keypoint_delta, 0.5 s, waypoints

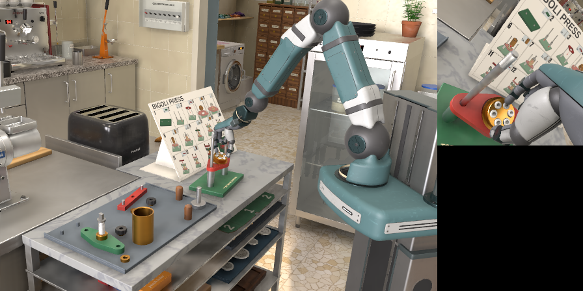R 43 537 1485, -2 100 2, -71 -3 71, 25, tips 15 19 125, 17 73 126, 7 44 74. Base. Camera 670, 2 33 94, 100 -6 0

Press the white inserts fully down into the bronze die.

R527534495495498505517501486t500500500i502471491m500499500 B500500499
